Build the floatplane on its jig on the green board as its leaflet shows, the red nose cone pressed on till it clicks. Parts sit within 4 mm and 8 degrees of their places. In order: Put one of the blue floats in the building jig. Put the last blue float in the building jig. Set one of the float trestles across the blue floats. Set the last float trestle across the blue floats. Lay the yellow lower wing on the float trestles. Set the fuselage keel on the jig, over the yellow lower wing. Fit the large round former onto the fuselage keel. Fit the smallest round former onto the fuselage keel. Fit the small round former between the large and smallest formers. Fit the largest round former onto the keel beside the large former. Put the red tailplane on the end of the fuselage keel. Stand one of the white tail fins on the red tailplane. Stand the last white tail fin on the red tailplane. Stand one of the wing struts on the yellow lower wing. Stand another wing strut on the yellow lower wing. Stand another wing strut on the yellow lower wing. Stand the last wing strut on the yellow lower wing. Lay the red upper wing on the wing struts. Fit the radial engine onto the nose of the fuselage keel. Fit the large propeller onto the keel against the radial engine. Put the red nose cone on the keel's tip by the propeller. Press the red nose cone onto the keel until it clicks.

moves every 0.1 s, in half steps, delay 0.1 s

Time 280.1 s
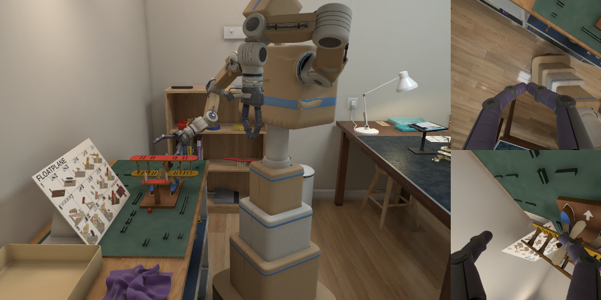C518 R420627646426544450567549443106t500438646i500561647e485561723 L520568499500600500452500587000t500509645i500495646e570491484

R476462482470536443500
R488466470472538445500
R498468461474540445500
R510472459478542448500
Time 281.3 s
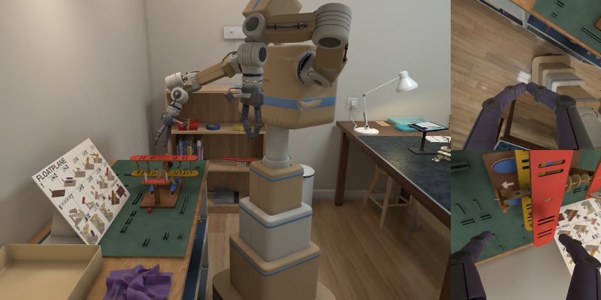C518 R425612623463589474480465408106t500438646i500561647e454551693 L519568498500600500452500587000t500509645i500495646e570491484

Re487480478
R506500501501502496500
R502498502
hold
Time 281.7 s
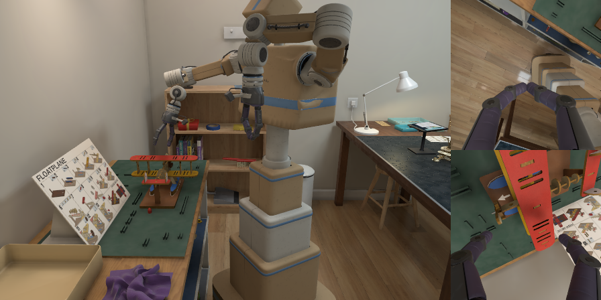C518 R427611620468592478466467412106t500438646i500561647e450544687 L520568498500600500452500587000t500509645i500495646e570491484

B503506500
B510516500
B517526500
B522535500
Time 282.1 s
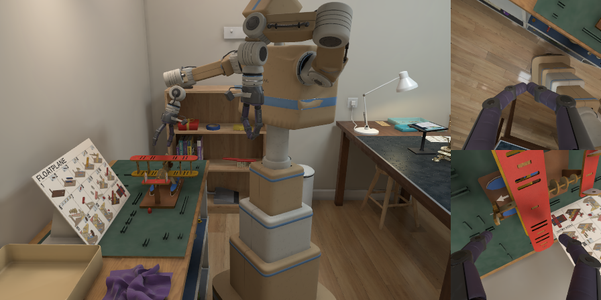C518 R427611618468592478466467412106t500438646i500561647e450544683 L519567496500600500452500588000t500509645i500495646e570491480

B526544500
B530551500
B533554500
B534554500
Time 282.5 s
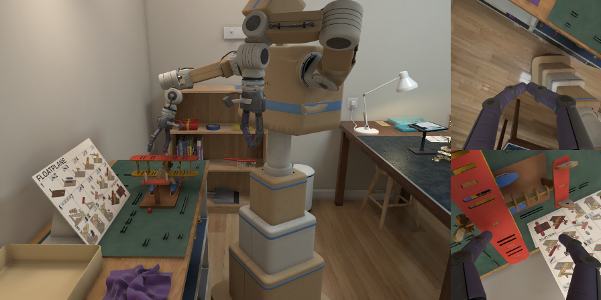C518 R426611595468592478466468412106t500438646i500561647e449544662 L519568474500600500452500587000t500509645i500495646e569492459

R502498500 B532552500
B529548500
B525541500
B520532500
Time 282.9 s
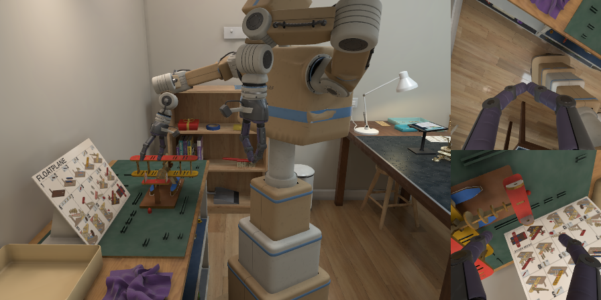C518 R425611568468592479466468412106t500438646i500561647e448544636 L517568447500600500452500587000t500509645i500495646e568491433

B513522500
B507512500
hold
hold
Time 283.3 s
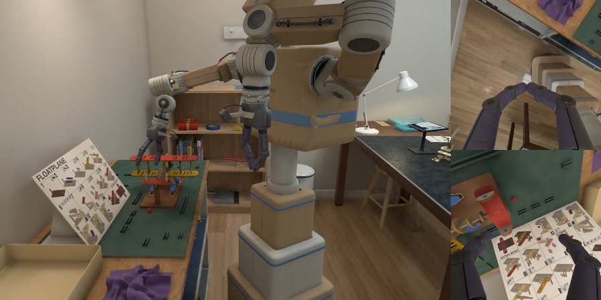C518 R425611557468592479466468412106t500438646i500561647e448544624 L517568435500600500452500587000t500509645i500495646e568491421

hold
hold
hold
hold
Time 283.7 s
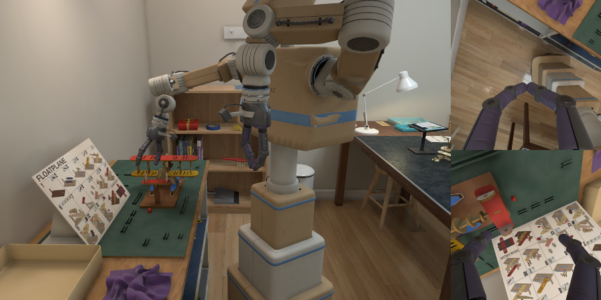C518 R424611557468592478466468412106t500438646i500561647e447544624 L517568436500600500452500588000t500509645i500495646e568491421

hold
R497514481499512492500t500502500i500498500e492498471
R492536460498526484500t500512500i500488500e485490437
R491556450500542476500e486494419
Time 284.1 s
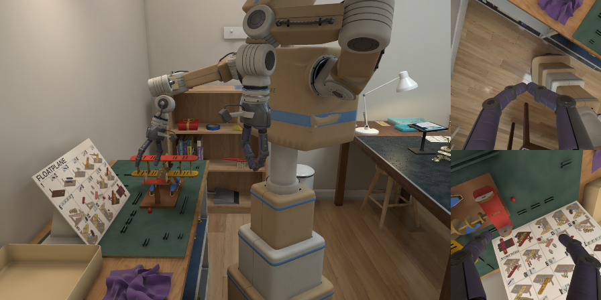C518 R424612556470593479463468413105t500439646i500561647e447544621 L517568436500600500452500587000t500509645i500495646e568491421

R497568455500554472500t500509500i500489500e491496410
R499582467503560470500t500504500i500488500e500508407
R501588482506560473500t500504500i500488500
R502594502508558475500t500505500i500488500
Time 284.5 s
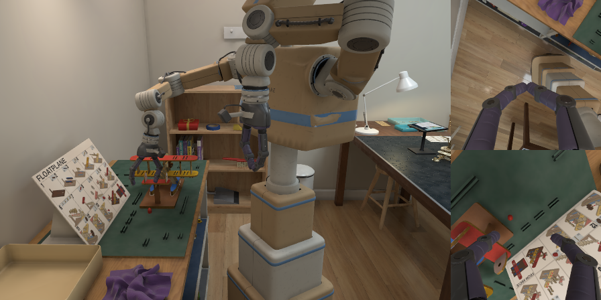C518 R423628546484598489428481433079t500451646i500547647e445544603 L517568435500600500452500587000t500509645i500495646e568491421

R503590519507552479500t500507500i500488500
R503574533506540485500t500508500i500488500
R503556537505526493500t500509500i500488500
R502528527502512498500t500512500i500489500
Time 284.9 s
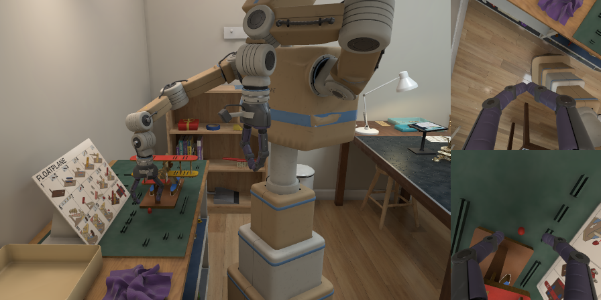C518 R423647549499600499407499464057t500459646i500532647e450553590 L517568435500600500452500587000t500509645i500495646e568491421

Rt500512500i500494500
Rt500512500i500496500
Rt500502500i500495499
Rt500504498i500490497
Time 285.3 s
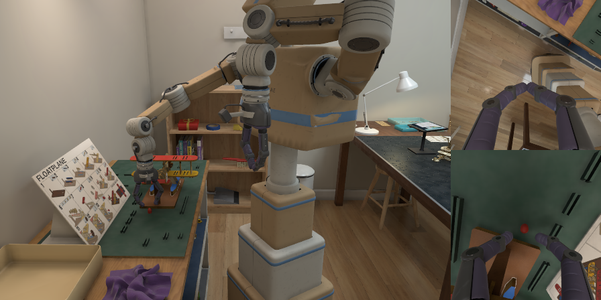C518 R423651552500600500405500469033t500473646i500522647e451555590 L517568435500600500452500587000t500509645i500495646e568491421

Rt500502499i500497499
Rt500507499i500494498
R506496503t500502501i500505501
Ri500501500
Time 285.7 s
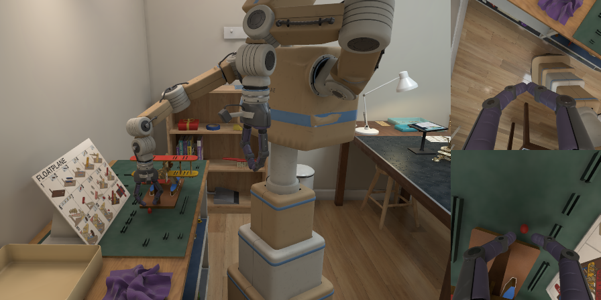C518 R423651552500600500405500469022t500477645i500516645e451555590 L517568435500600500452500587000t500509645i500495646e568491421

Rt500500501i500506502
R501498504
Ri500503501
R504504503
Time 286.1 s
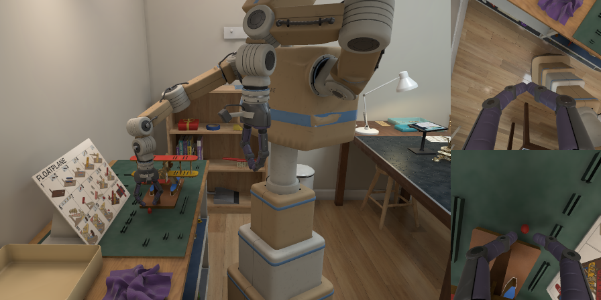C518 R423651552500600500405500469025t500479646i500520646e451555590 L517568435500600500452500587000t500509645i500495646e568491421

R504518503
R504530503500500498500
R504532503
R504522503
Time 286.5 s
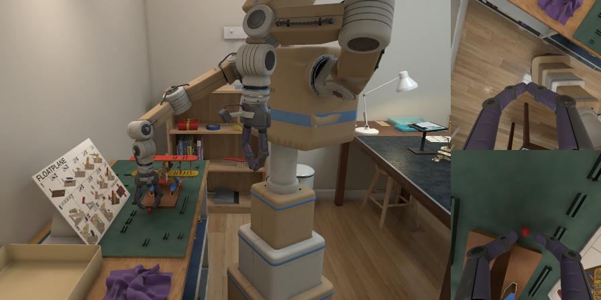C518 R423655552500600500405501469026t500479646i500521647e453557587 L517568435500600500452500587000t500509645i500495646e568491421

R502508502
hold
hold
hold
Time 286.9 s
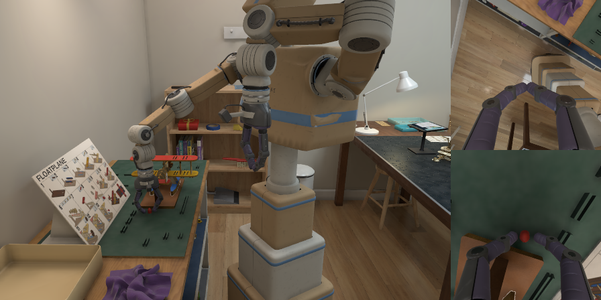C518 R423658552501600500405501469025t500479646i500520646e455558583 L517568435500600500452500587000t500509645i500495646e568491421

Rt500505500i500496500 Li500504498
hold
Rt500506500
Rt500506499i500496500
Rt500507499i500496500
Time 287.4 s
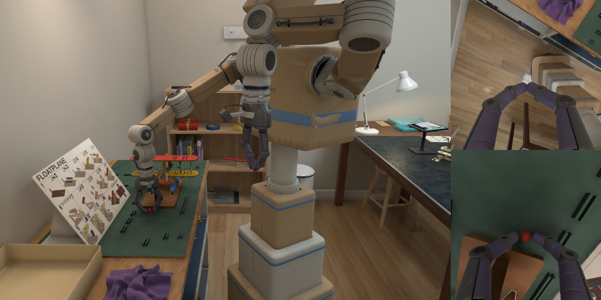C518 R424658552501600500405501469020t500481647i500517646e455558583 L517568435500600500452500587000t500509645i500495646e568491421

Rt500507499i500496500
Rt500506499i500496500
Rt500502499i500500501
Rt500505498i500495498
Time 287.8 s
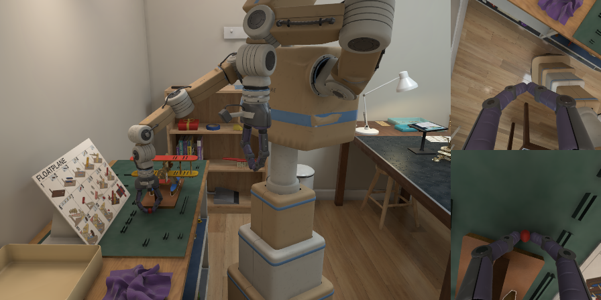C518 R424658552501600501405501469014t500484647i500514647e455558583 L517568435500600500452500587000t500509645i500495646e567491421

Rt500506497i500494497
Rt500507498
Ri500495498
R503494505 Li500503499
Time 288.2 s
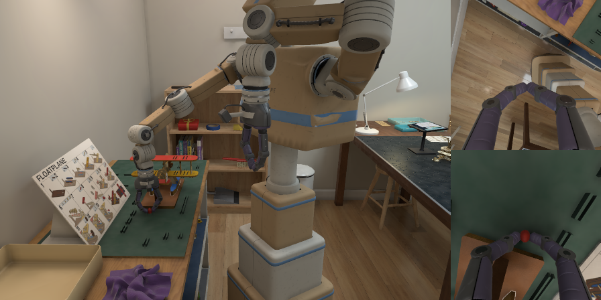C518 R424658552501600500405501469012t500484646i500513646e455558583 L517568435500600500452500587000t500509645i500495646e568491421

R501486504
R502474500492500497500t500505498i500494498
R503458492483498491500
R504450486475496488500
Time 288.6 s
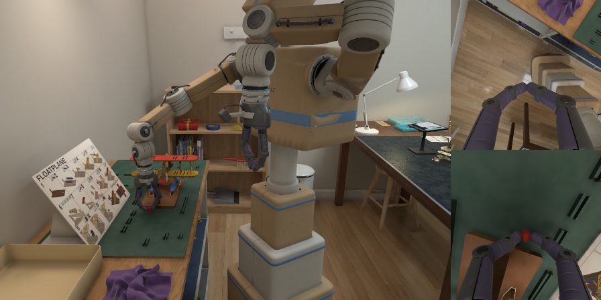C518 R423655552502600497405501469012t500485646i500514646e453557587 L517568435500600500452500587000t500509645i500495646e568491421

R504448484472496486500
R504452484472496484500
R504454484470496483500
R504454486470496485500
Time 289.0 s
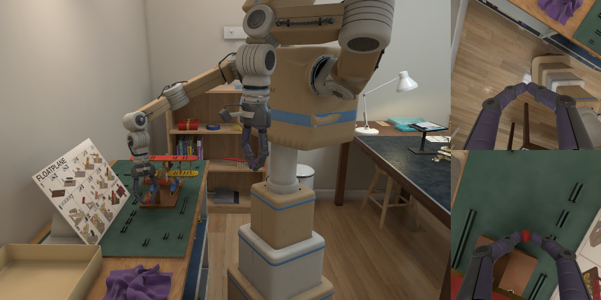C518 R424645547513597477406505466012t500485646i500514646e450554596 L517568435500600500452500587000t500509645i500495646e568491421

R504458488470496485500
R504458488470496485500
R506460489470496485500e494486499
R505460491470496485500e495486495
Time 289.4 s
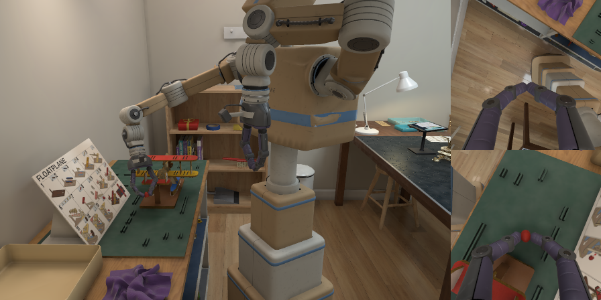C518 R424636543524587458408507462012t500485646i500514646e448552600 L517568435500600500452500587000t500509645i500495646e568491421

R505458495472496488500e498490490
R507458497470496487500e498492486
R508458499470498485500
R509458505472498488500
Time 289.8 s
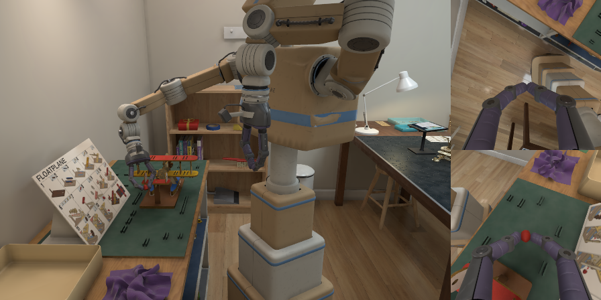C518 R424627541534573441410507457012t500485646i500514646e447549600 L517568435500600500452500587000t500509645i500495646e568491421

R513460510470498487500
R514460514470498487500
R516458513470496487500
R516456515470496487500
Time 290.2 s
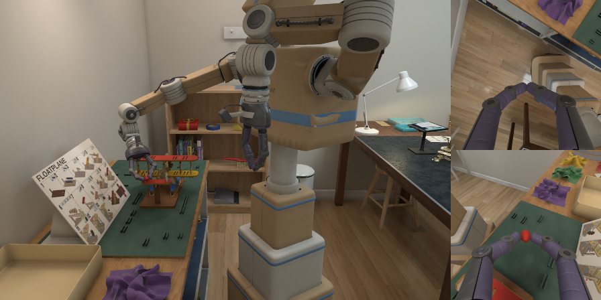C518 R426619543541555427411506455012t500485646i500514646e447549602 L517568436500600500452500587000t500509645i500495646e568491421

R513458520474498488500
R511466520479498491500
R508482511
hold
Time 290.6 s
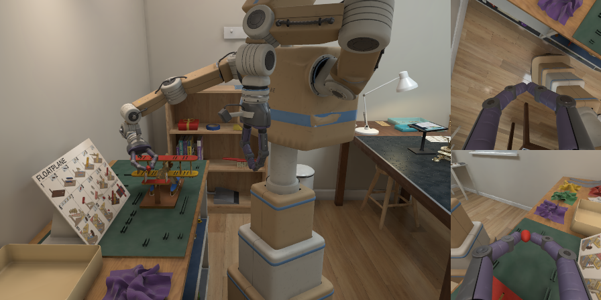C518 R427611546546539420412505452012t500485646i500514646e447549607 L517568436500600500452500587000t500509645i500495646e568491421

hold
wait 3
R504496499
hold
hold
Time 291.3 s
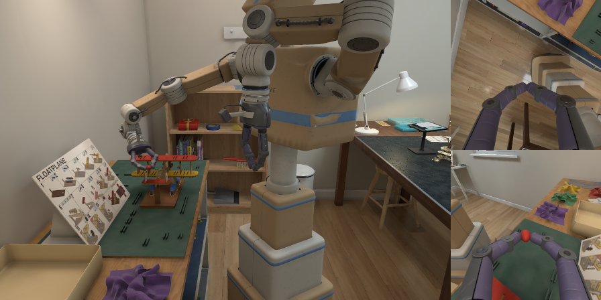C518 R427611546546538420412505452012t500485646i500514646e447549607 L517568436500600500452500587000t500509645i500495646e568491421

Li500504498
hold
Rt500504499i500492497 B500500499
B500500489
B500500472
B500500460
B500500458
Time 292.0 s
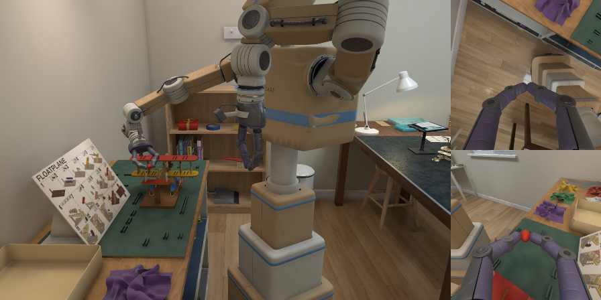C518 R427611551543539418411505455012t500485646i500513646e449549611 L513568437500600500455500589000t500509645i500495646e563491420

B500500468
B500499484
B501494487
Li500503499 B503486475
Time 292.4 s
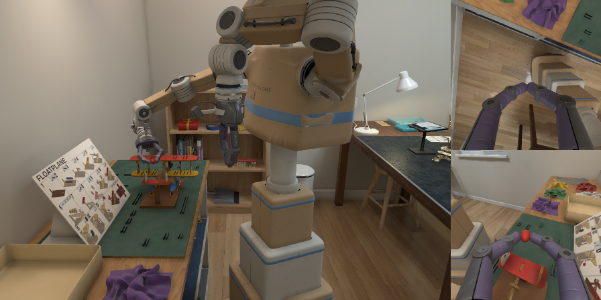C518 R428611563535538415407505464012t500485646i500513646e455549620 L502568442500600500463500593000t500509645i500495646e551491420

B505477460
R501500508 B506468446
B506463438
B507459432
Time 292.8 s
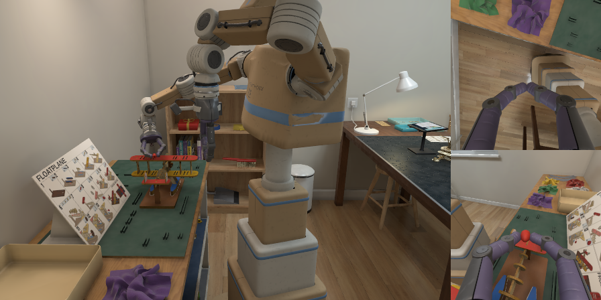C518 R426611584525539411403505475012t500485646i500513646e459549639 L486568456500600500474500597000t500509645i500495646e531491430

B507460433
B506463438
B505468446
B504476458
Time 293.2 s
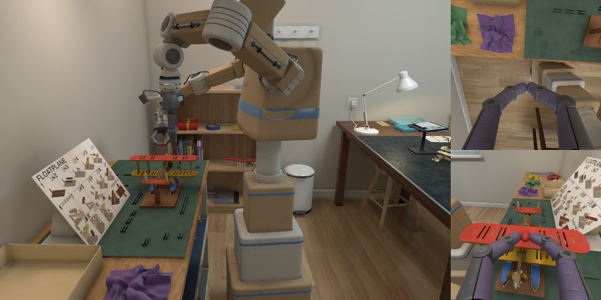C518 R427611625507538408400505494012t500485646i500513646e471549672 L461568487500600500494500600000t500509645i500495646e500491451

B503484473
hold
hold
hold
